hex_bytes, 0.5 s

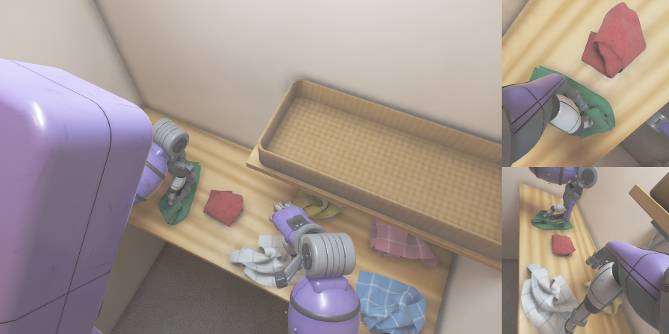R 37 785 258, 0 100 0, -40 0 92, 96, tips 15 -12 123, 21 106 124, 4 107 125, -13 107 122. L -257 912 412, -46 67 -58, -41 -74 -53, 0, tips 16 -41 123, 21 -57 126, 2 -54 124, -13 -50 122. Base. Camera 1748, -4 87 49, 100 5 0

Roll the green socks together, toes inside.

80080080080080080000080080080080080080080080080080080080080D7917D97F683A7D2FFF800800800800800800800800800800800800800800800
